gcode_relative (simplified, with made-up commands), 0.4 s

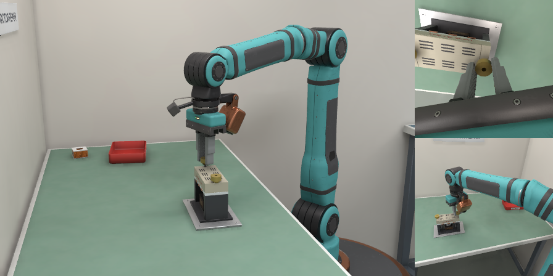R 492 342 987, 1 1 -100, 45 -89 0, 25. Camera 650 1530 1359, -13 -96 -26, -99 14 0

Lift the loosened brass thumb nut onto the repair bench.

G91 G1 X4.7 Y-3.9 Z16.9 A-0.1 B0.1 C-6.1 S0.2
